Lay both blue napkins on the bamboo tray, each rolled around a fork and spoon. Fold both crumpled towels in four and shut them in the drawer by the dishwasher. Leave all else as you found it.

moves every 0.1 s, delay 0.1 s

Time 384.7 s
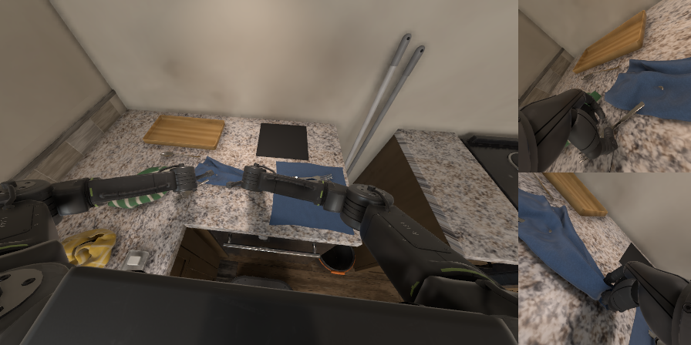C555 R489650344500600501497499600000t511549598i520546605m503541603r490540602l477541592e560595292 L430648339500600500561500421009t515476591i515445591m505463562r492466556l482467550e385575282 E506554

Rt506513492i498483492
hold
Rm502493497
hold
L501501500
L502503501
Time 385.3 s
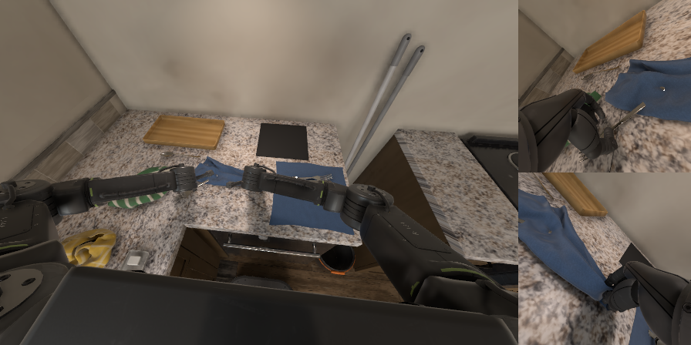C555 R489650344500600501497499600000t510550598i519547605m503543605r490540602l477541592e560595292 L430648339500600500561500421009t515476591i515445591m505463562r492466556l482467550e385575282 E506554

L502507501
L502511501
L501513500
L501513500
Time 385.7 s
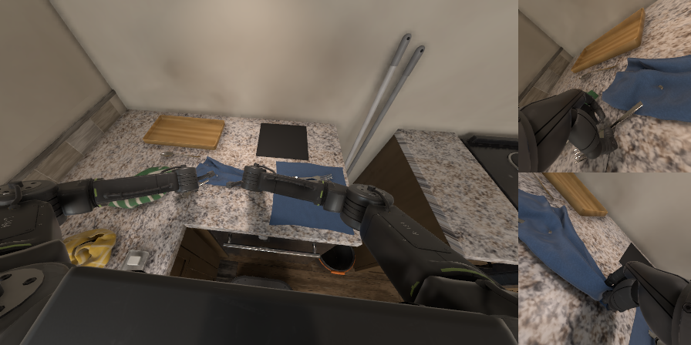C555 R489650344500600501497499600000t510550598i519547605m503543605r490540602l477541592e560595292 L430651340500600500561500421009t515476591i515445591m505463562r492466556l482467550e386577282 E506554

L501511499
L501509499
L501505499
hold
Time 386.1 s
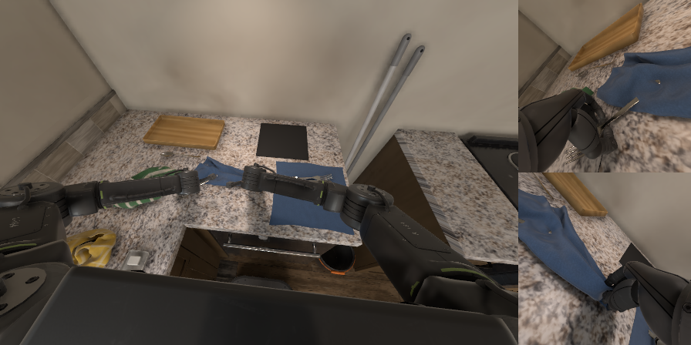C555 R489650344500600501497499600000t510550598i519547605m503543605r490540602l477541592e560595292 L431655340500600500561500421009t515476591i515445591m505463562r492466556l482467550e387579283 E506554

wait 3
Lt500497499i500503499m500500499r500500499
Lt500498499i500502500m500500501r500500499
Lm501500500
Lt500497499i501503499m500500498r500500498l500500499
Lt500502500i500501500m500499500r500500501l500500501
Lt500499499i500502499m499500500r499500500l501500500
Lt500500501i500500501m500500502r500500501l500500501
Lt500499500i500501500m500500501
